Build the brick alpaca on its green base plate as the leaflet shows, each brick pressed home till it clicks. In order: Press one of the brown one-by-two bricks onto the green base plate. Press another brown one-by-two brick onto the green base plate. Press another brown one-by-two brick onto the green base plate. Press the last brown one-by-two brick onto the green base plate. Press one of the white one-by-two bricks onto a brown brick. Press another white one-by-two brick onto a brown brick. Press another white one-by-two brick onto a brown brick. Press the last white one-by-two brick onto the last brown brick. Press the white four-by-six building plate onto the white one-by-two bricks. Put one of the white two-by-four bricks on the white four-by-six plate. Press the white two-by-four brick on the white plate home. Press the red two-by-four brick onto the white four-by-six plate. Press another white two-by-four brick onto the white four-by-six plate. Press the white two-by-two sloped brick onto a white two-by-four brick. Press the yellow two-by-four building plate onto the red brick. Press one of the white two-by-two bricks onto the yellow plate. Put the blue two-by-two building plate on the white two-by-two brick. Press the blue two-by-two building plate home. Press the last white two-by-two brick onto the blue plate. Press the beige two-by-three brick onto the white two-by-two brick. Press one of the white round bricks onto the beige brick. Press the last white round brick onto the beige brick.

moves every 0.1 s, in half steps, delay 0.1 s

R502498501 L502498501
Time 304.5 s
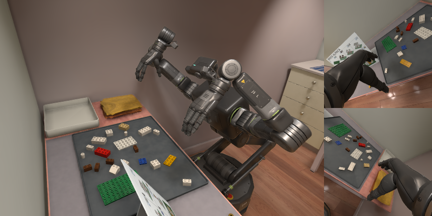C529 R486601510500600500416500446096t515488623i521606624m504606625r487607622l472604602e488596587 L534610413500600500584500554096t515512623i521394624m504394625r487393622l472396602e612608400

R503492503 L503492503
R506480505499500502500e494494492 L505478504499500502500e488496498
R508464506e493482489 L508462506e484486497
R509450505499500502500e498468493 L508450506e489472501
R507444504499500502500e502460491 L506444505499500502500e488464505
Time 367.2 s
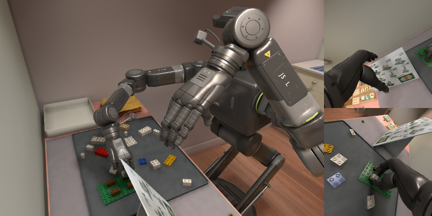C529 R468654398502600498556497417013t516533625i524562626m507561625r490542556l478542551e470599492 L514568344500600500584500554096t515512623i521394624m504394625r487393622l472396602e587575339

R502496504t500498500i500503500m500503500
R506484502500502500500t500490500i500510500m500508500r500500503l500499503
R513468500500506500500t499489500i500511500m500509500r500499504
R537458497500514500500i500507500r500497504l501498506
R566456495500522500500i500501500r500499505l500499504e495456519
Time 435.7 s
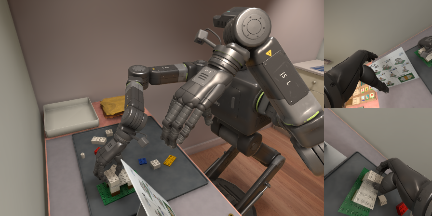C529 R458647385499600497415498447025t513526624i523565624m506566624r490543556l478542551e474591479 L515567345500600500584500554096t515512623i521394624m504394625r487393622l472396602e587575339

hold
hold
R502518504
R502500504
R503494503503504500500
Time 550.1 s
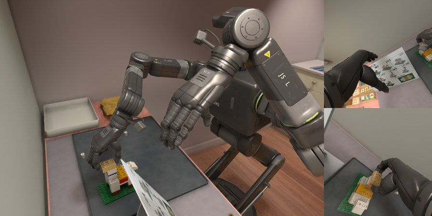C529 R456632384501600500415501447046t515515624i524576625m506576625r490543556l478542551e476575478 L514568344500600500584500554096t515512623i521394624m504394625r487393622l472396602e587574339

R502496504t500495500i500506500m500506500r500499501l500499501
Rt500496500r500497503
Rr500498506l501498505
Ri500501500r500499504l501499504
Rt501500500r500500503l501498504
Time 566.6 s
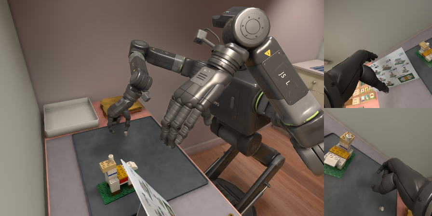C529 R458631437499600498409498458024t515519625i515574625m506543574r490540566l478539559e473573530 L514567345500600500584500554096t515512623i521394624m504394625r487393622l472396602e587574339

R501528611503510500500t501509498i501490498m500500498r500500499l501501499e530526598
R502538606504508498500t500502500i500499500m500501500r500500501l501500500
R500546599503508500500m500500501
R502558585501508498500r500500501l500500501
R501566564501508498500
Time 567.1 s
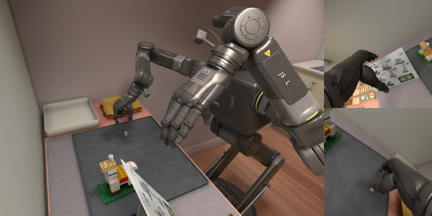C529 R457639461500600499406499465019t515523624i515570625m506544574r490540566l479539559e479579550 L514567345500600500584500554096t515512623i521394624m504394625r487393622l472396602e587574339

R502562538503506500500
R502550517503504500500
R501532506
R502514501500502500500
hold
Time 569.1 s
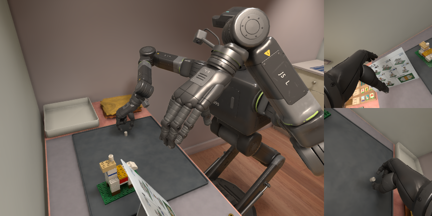C529 R457656470500600500405500470014t515527625i515569625m506543575r490540566l479539560e481587555 L514567345500600500584500554096t515512623i521394624m504394625r487393622l472396602e587574339

R502518501t500505500i500496500
R501510498i500496500
R501502498t500505500i500496500
Rt500505500i500496500
R502498501t500505500i500495500
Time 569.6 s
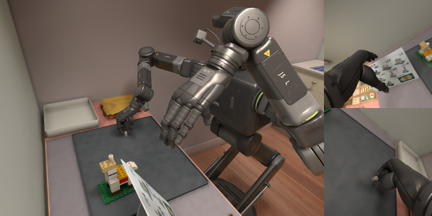C529 R457660470500600500405500470005t515533625i516564625m506543575r490540566l479539560e480587554 L514567345500600500584500554096t515512623i521394624m504394625r487393622l472396602e587574339

Rt500505500i500495500
Rt500505498i500495498m500500499r500500499l500500499
Rt501511496i502489496m500500497r500500497l500500497
Rt502516494i503485494l501500497
Rm500500497r500500497
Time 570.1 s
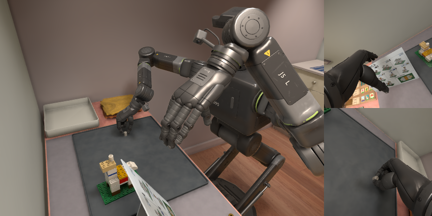C529 R457660470500600500405500470002t515535625i515561625m506543574r490540565l479539559e481587554 L514567345500600500584500554096t515512623i521394624m504394625r487393622l472396602e587574339

Ri502485495m500500497r500500497l501501497
Rm500500497r500500497
Rm500500497r500500497
R503488500m500500497r500500497l500500498
R501472498499498502500
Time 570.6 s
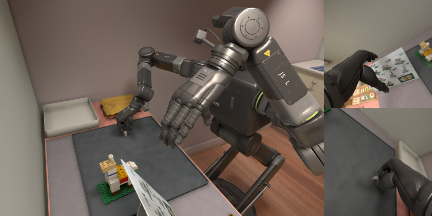C529 R457660470500600500405500470001t515536624i516561625m506544569r490540560l479540554e481587554 L514567345500600500584500554096t515512623i521394624m504394625r487393622l472396602e587574339

R502452488499496502500m500500497r500501497l500500498
R503432474500494500500
R503420453500494500500m500500497l500501498
R503418434500492500500
R504426420501492498500m500501498r499501499e468450429
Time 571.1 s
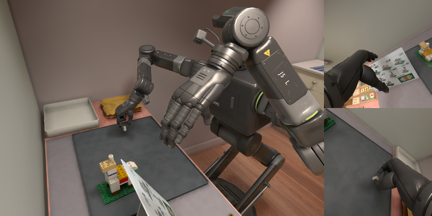C529 R457645464500600500406500466001t515536624i515561625m506544565r491541557l479541552e478581549 L514567345500600500584500554096t515512623i521394624m504394625r487393622l472396602e587574339

R505432410500492500500e470450418
R504438404500492500500e472454409
R506446403500492500500t501516494m500501499r500502499l500501500e476462410
R505450400500492500500e482464407
R505454397499492502500e487468403
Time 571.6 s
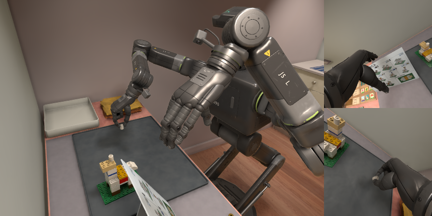C529 R458630441500600500409501460002t515536624i515561625m507545563r490542556l478541551e473570527 L514568345500600500584500554096t515512623i521394624m504394625r487393622l472396602e587574339

R505458397499492502500
R505462397499492502500
R505468397500492500500
R505470395500492500500
R505472395499492502500e512490401
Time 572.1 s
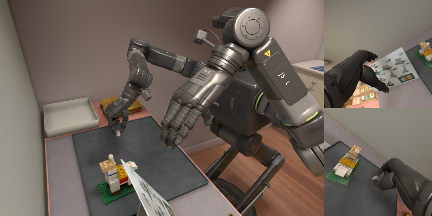C529 R460621414500600501412501453002t515536624i515561625m507545563r490543556l478542551e472566502 L514567345500600500584500554096t515512623i521394624m504394625r487393622l472396602e587574339

R505476395497492500500e518492400
R503484396497492500500e521500403
R504494402497494500500
R503510424499494502500
R500526456
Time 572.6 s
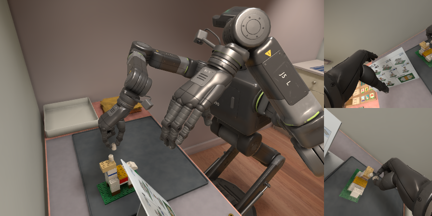C529 R462618388501600500415501448002t515536624i515561625m507545563r490543556l478542551e478566480 L514568344500600500584500554096t515512623i521394624m504394625r487393622l472396602e587574339

R500530484
R500522500
R502512504
R500506503
hold
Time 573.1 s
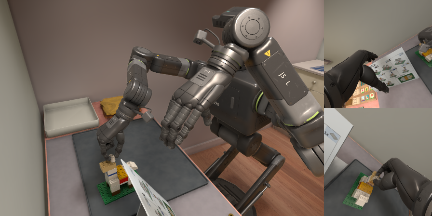C529 R462624384500600500415500447002t515536624i515561625m507545563r490543556l478542551e478570478 L514567345500600500584500554096t515512623i521394624m504394625r487393622l472396602e587574339

R502500501
hold
hold
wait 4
R501498506
hold
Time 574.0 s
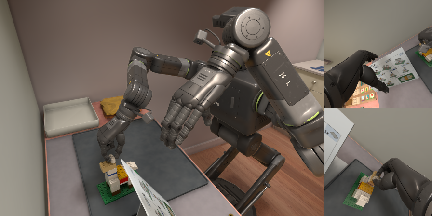C529 R462624384500600500415500447002t515536624i515561625m507545563r490543556l478542551e478570477 L514568345500600500584500554096t515512623i521394624m504394625r487393622l472396602e587574339

hold
hold
R500498503
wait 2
R499500507499500502500
R498502509497500503500
R498502509
R499502504t502514495
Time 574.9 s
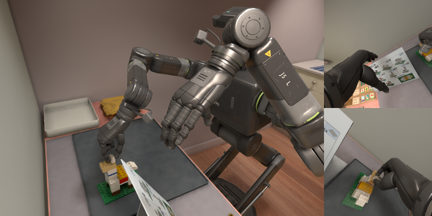C529 R461624385499600499415499447002t515536624i515561625m507545563r490543556l478542551e477570479 L514568345500600500584500554096t515512623i521394624m504394625r487393622l472396602e587574339

R500504503
R500506503
R503506503
R502506504
R500508503
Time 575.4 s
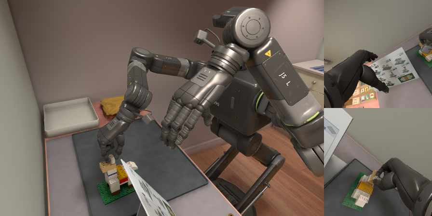C529 R461626385499600499415498447002t515536624i515561625m507545563r490543556l478542551e477571479 L514567345500600500584500554096t515512623i521394624m504394625r487393622l472396602e587574339

R500512503
R500512503
R502514504
hold
hold
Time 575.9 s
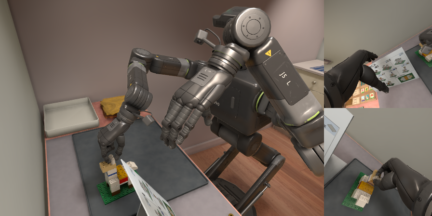C529 R461627385498600498415498447002t515536624i515561625m507545563r490543556l478542551e477571479 L515567345500600500584500554096t515512623i521394624m504394625r487393622l472396602e587574339

R500506503t501511497i502488497e501498498
R500500503t500504499i500496499e503494497
R500500503t500499500i500501500
R502500504t500499500
R502500504t500499500i500502500
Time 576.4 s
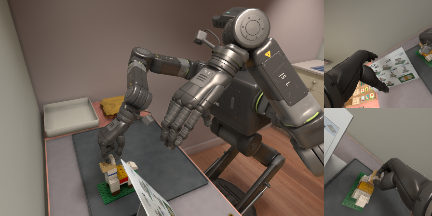C529 R461627385499600499415498447004t515534624i515562625m507545562r490543556l478542551e477570479 L514568344500600500584500554096t515512623i521394624m504394625r487393622l472396602e587574339

R502496504t500498500i500502500
R500480503t500493500i500506500m500500502r500499501l500499501
R499458504t500487500i500511500r500500503l500500503
R490434518t500483500i500515500m500499505r500498506l501498505
R481422539t500484500i500514500m500500506r500499503l500499503
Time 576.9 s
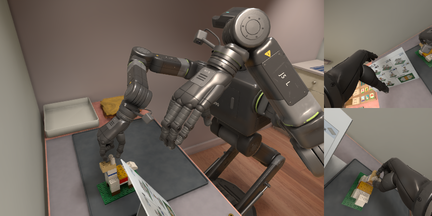C529 R461622385499600499415498447017t515526624i515571625m507545564r490543558l478541553e477568480 L514567345500600500584500554096t515512623i521394624m504394625r487393622l472396602e587574339

R465432564501500498500t500489500i500508500m500500506r500498506l501498505e491472558
R452448582m500500506e488476571
R449464585m500499504r500499505l501499504
R454472577501500498500m500499503r500500502
R467476558
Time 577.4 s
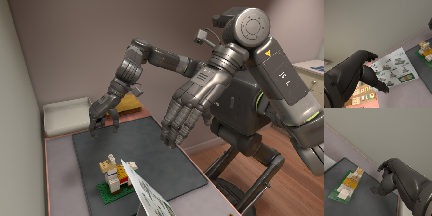C529 R452609400499600499415499447036t515512624i515581625m507544573r490540565l479539559e475563494 L514567345500600500584500554096t515512623i521394624m504394625r487393622l472396602e587574339

R478480539
R490488521
hold
hold
hold
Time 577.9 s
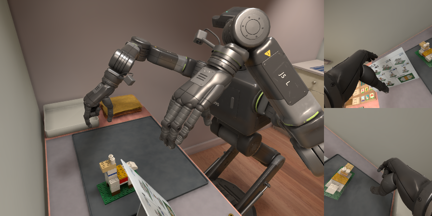C529 R446606408500600500415500447036t515512624i515581625m507544574r490540566l479539560e474563501 L514567345500600500584500554096t515512623i521394624m504394625r487393622l472396602e587574339

hold
hold
hold
hold
hold
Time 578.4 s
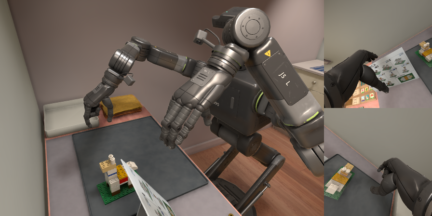C529 R446606408500600500415500447036t515512624i515581625m507544574r490540566l479539560e474563501 L514567345500600500584500554096t515512623i521394624m504394625r487393622l472396602e587574339

hold
hold
hold
hold
hold
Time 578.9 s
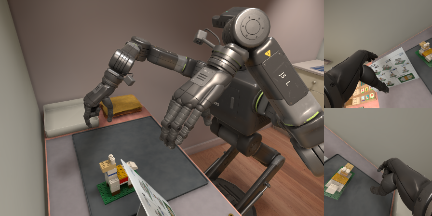C529 R446606408500600500415500447036t515512624i515581625m507544574r490540566l479539560e474563501 L514567345500600500584500554096t515512623i521394624m504394625r487393622l472396602e587574339

done
